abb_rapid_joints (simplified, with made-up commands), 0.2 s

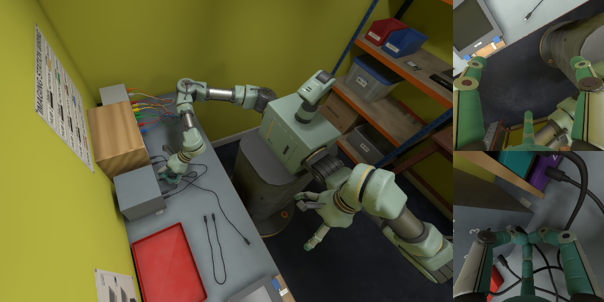R joints 96 34 -101 113 -157 95 63, 594 -146 844, 63 -6 -77, -77 7 -63, 1, tips 0 -9 131, 7 2 134, -9 3 133. L joints 154 63 -103 114 -114 161 -101, 270 335 1125, 0 0 -100, 0 -100 0, 142, tips 0 82 147, 71 -41 147, -71 -41 147. Torso joints 221. Base. Camera 630 328 1714, -34 -45 -82, -86 49 9
T_ROB_R: MoveAbsJ [95.7,33.9,-101.2,113.2,-157.3,94.6,63.0], v10, fine, tool0;
T_ROB_R: g_MoveTo 1.3;
T_ROB_R: Set_thumb [0.0,-8.5,130.5];
T_ROB_R: Set_index [7.2,2.3,133.5];
T_ROB_R: Set_middle [-9.4,3.0,133.2];
T_ROB_L: MoveAbsJ [154.3,63.0,-102.8,114.3,-114.2,160.8,-101.5], v10, fine, tool0;
T_ROB_L: g_MoveTo 142.1;
T_ROB_L: Set_thumb [0.0,82.0,146.6];
T_ROB_L: Set_index [71.1,-41.1,146.5];
T_ROB_L: Set_middle [-71.1,-41.0,146.5];
Set_torso [220.9];
Set_base [0.0,0.0,0.0];

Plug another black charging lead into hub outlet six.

T_ROB_R: MoveAbsJ [95.6,33.9,-101.0,112.4,-157.3,94.1,62.6], v20, fine, tool0;
T_ROB_R: g_MoveTo 0.0;
T_ROB_R: Set_thumb [0.0,-4.8,128.4];
T_ROB_R: Set_index [-4.7,-3.1,124.5];
T_ROB_R: Set_middle [1.4,-0.9,125.9];
T_ROB_L: MoveAbsJ [154.2,63.0,-102.8,114.2,-114.2,160.7,-101.4], v10, fine, tool0;
Set_base [0.1,0.0,0.0];
